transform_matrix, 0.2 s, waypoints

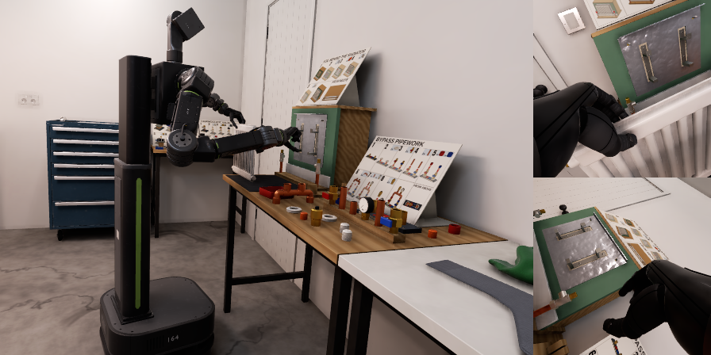R 430 -372 992, 85 2 -53, 45 51 74, 23, tips 13 15 105, 13 64 105, 5 36 63, -8 34 56, -18 33 50. L 475 198 1039, 13 -45 -89, -95 20 -24, 17, tips 13 -25 104, 17 -55 105, 3 -54 105, -11 -53 102, -24 -54 91. Base. Camera -431 -1477 1078, 54 83 -16, 84 -54 7
right matrix: -0.278 0.448 0.849 0.430 0.862 0.506 0.015 -0.372 -0.423 0.737 -0.527 0.992; gripper: 0.023; thumb: 0.013 0.015 0.105; index: 0.013 0.064 0.105; middle: 0.005 0.036 0.063; ring: -0.008 0.034 0.056; little: -0.018 0.033 0.050
left matrix: -0.288 -0.949 0.129 0.475 -0.872 0.204 -0.445 0.198 0.396 -0.241 -0.886 1.039; gripper: 0.017; thumb: 0.013 -0.025 0.104; index: 0.017 -0.055 0.105; middle: 0.003 -0.054 0.105; ring: -0.011 -0.053 0.102; little: -0.024 -0.054 0.091
base: 0.000 0.000 0.000

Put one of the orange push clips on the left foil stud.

right matrix: -0.311 0.525 0.793 0.388 0.800 0.594 -0.080 -0.425 -0.513 0.610 -0.605 0.959; thumb: 0.013 0.014 0.105; middle: 0.005 0.037 0.062; little: -0.017 0.033 0.050
left matrix: -0.287 -0.949 0.132 0.474 -0.873 0.202 -0.444 0.198 0.395 -0.243 -0.886 1.041; gripper: 0.002; thumb: 0.015 -0.047 0.095; index: 0.017 -0.045 0.102; middle: 0.004 -0.048 0.102; ring: -0.011 -0.050 0.101; little: -0.023 -0.052 0.091
